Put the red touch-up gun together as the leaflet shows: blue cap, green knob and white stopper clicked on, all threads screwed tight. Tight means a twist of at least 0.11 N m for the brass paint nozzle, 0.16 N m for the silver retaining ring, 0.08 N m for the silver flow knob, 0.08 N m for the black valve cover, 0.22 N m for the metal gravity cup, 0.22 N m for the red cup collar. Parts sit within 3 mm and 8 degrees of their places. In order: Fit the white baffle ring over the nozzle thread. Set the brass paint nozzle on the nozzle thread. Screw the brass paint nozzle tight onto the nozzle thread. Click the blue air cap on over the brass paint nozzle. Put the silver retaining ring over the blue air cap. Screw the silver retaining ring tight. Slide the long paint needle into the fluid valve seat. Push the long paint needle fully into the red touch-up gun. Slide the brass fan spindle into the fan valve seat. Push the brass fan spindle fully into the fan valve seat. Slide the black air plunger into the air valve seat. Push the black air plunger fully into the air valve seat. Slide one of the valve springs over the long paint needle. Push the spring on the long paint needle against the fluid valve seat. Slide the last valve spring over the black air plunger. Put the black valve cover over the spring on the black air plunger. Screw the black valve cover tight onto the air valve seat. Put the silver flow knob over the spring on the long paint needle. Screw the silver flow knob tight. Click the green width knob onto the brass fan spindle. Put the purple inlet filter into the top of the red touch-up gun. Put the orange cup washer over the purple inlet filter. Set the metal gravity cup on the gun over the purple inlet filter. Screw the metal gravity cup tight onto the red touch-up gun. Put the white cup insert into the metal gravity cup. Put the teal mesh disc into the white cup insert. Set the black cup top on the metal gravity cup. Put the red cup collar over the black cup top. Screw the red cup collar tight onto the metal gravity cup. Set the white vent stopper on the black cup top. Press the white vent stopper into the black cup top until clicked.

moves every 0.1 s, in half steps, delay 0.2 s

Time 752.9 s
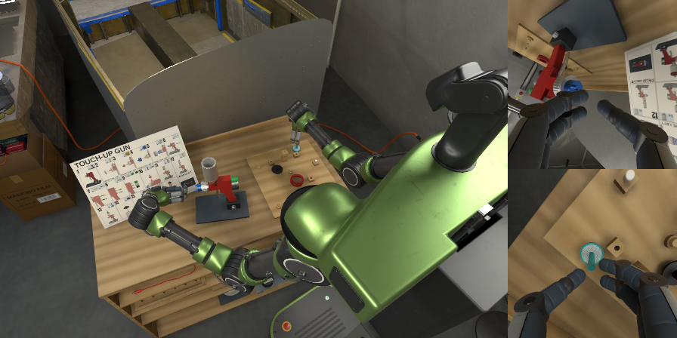C552 R548773508500600500468500405016t500483646i512516647m488516647e592720420 L431744418554554565416525549011t500515646i512487646m488487647e491728335

R502508499
hold
hold
hold
Rt500505500i500495500m500495500
hold
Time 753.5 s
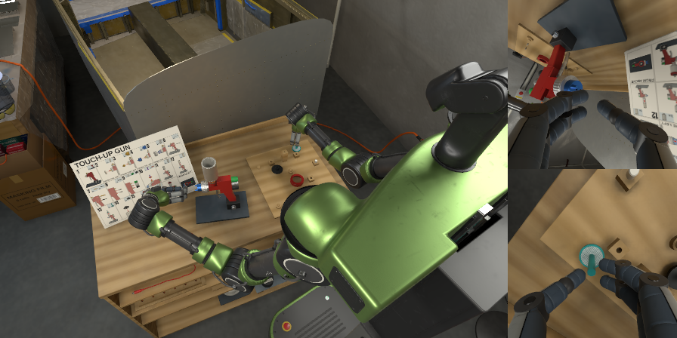C552 R548775508500600500468500405016t500483646i512516647m488516647e592720420 L431744418554554565416525549011t500515646i512487646m488487647e491728335

Rt500505500i500495500m500495500
Rt500505500i500495500m500495500
Rt500505500i500495500m500495500
Rt500503500i500497500m500495500
Ri500498499
Rt500504498i500496498m500498499
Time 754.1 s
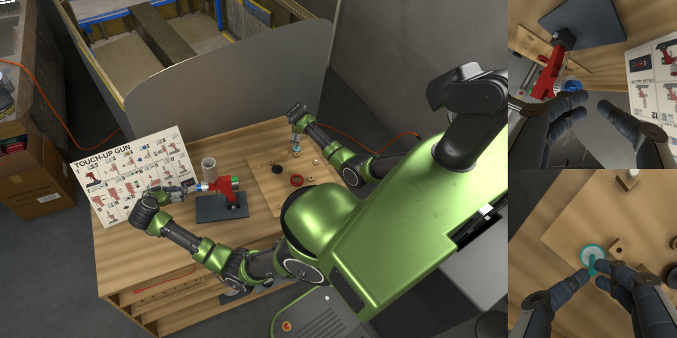C552 R548775508500600500468500405003t500490646i512511647m488509647e592720420 L431744418554554565416525549011t500515646i512487646m488487647e491728335

Rt500508496i500493497m500497498
Rt500508496i500492497m500496498
Rt500508497m500497498
Ri500491497
Rt500506498
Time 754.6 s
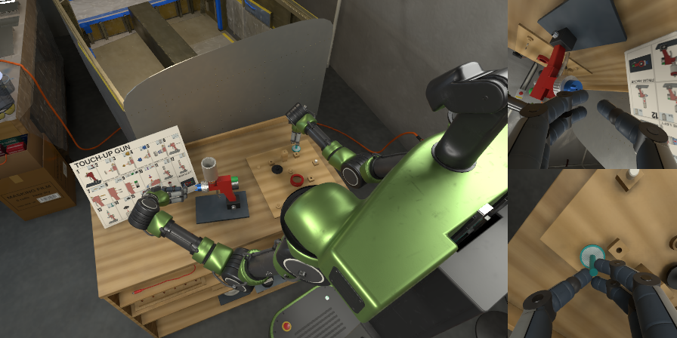C552 R548775508500600500468500405000t500492645i512511647m488504645e592720420 L431744418554554565416525549011t500515646i512487646m488487647e491728335

hold
hold
R503476497502498499500
R499450492500498496500
R484426474497492488500
R467416456494488481500
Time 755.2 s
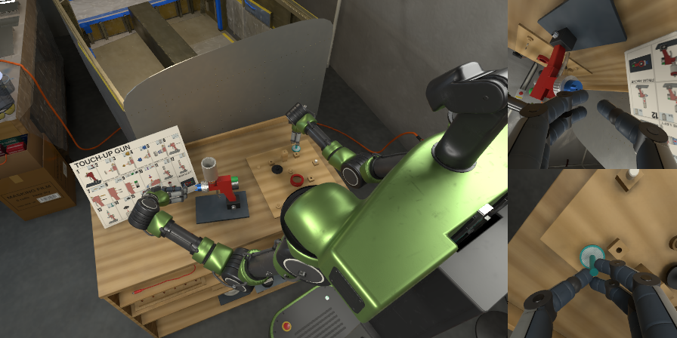C552 R549774508500600500468500405000t500492645i512511647m488503644e592720419 L431744418554554565416525549011t500515646i512487646m488487647e491728335

R439412437493482475500
R418408429493478475500
R399406427495476478500
R392408425494476483500
R389410427497478488500
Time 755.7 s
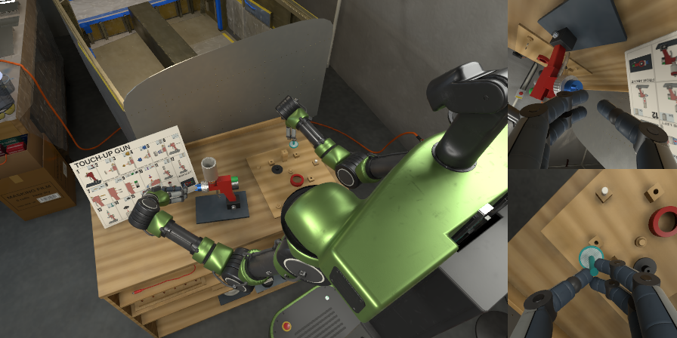C552 R538756498515599498479501402000t500492645i512511647m488503644e582716418 L431744418554554565416525549011t500515646i512487646m488487647e491728335

R388412425497478493500
R388412425498480496500
R390412424498480501500
R392410421499480503500
R394412420500478504500
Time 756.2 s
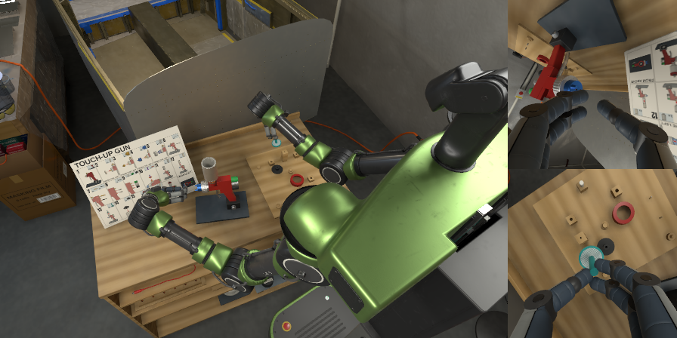C552 R514738482522597499495500400000t500492645i512511647m488503644e566706415 L431744418554554565416525549011t500515646i512487646m488487647e491728335

R397410417499478507500i500490496
R400412413499478507500
R403410410498480510500
R406410408498480510500
R409410405497480512500
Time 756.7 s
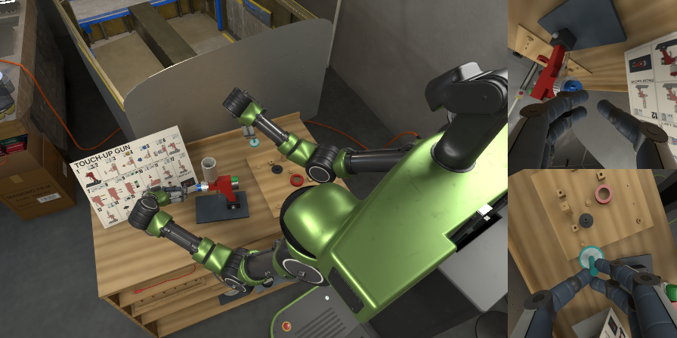C552 R492720466519598502510500401000t500492645i512511647m488503644e553696409 L431744418554554565416525549011t500515646i512487646m488487647e491728335

R412410401497478512500
R417412397498478514500
R420412395498478514500
R425418396496478515500
R431428399496480515500
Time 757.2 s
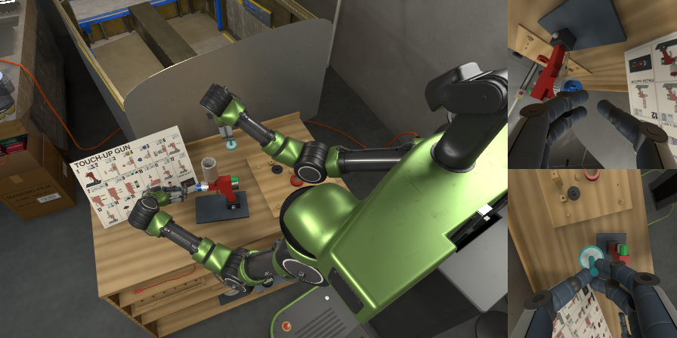C552 R472701445511599502525500403000t500492645i512511647m488503644e543684401 L431744418554554565416525549011t500515646i512487646m488487647e491728335

R446460414496482515500
R462494434497488512500
R480524461497492508500
R492536482
R500528496
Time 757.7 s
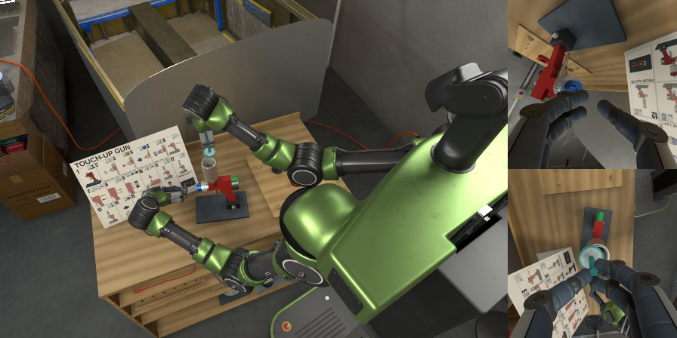C552 R459692427501600501537500407000t500492645i512511647m488503644e539680393 L431744418554554565416525549011t500515646i512487646m488487647e491728335

hold
hold
hold
hold
Rt500505498i500489495
R506498499
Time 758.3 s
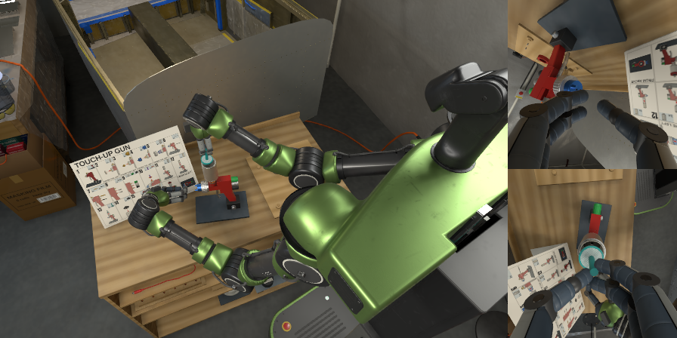C552 R458696426500600500538500408000t500492645i512511647m488503644e539682393 L431744418554554565416525549011t500515646i512487646m488487647e491728335

R507498501
hold
hold
hold
R504500498
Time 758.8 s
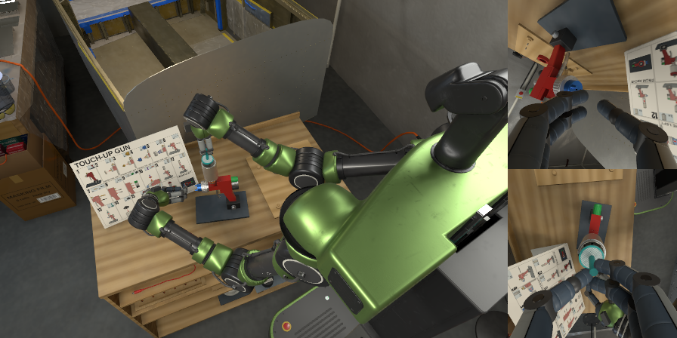C552 R458696426500600500538500408000t500492645i512510647m488503644e540682393 L431744418554554565416525549011t500515646i512487646m488487647e491728335

R505502498502500505500
R509506496507500510500
R513510494508500514500
R514510496510500513500
R512510497507500510500
R507508497
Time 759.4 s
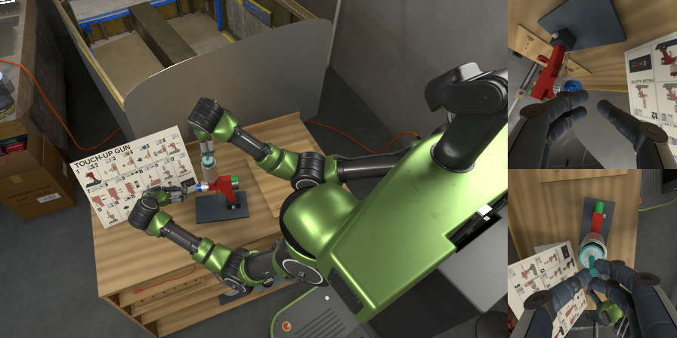C552 R459698426494600504538506408000t500492645i512510647m488503644e542688391 L431744418554554565416525549011t500515646i512487646m488487647e491728335

hold
R504504498
R507502497
R509502496
R513498494
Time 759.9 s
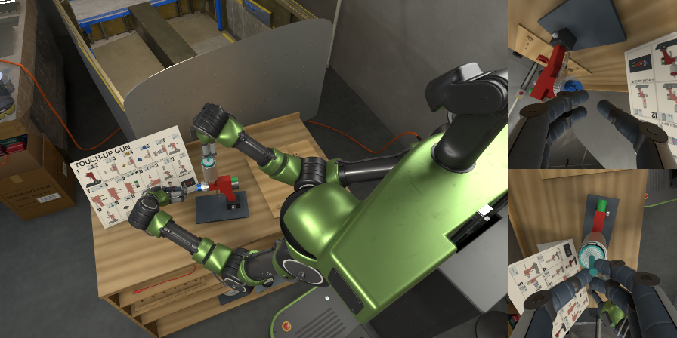C552 R460700425491599506538509408000t500492645i512510647m488503644e544691391 L431744418554554565416525549011t500515646i512487646m488487647e491728335

R513498494
R511500495
R505502498
R500502500497500493500
R495502504492500486500
